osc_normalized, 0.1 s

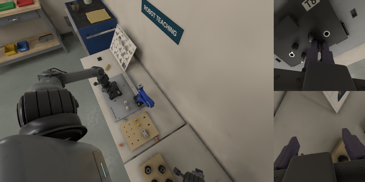R 395 -228 974, 33 -38 -86, -77 -64 0, 94. L 197 599 797, 0 0 -100, -70 -72 0, 12. Base. Head 61 61. Camera 191 57 1693, 23 42 -88, 88 -48 0

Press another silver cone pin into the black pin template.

[0.000, 0.000, 0.000, 0.000, 0.000, 0.000, -1.00, 0.000, 0.000, 0.000, 0.000, 0.000, 0.000, 0.50, 0.000, 0.000, 0.000, 0.000, 0.000]
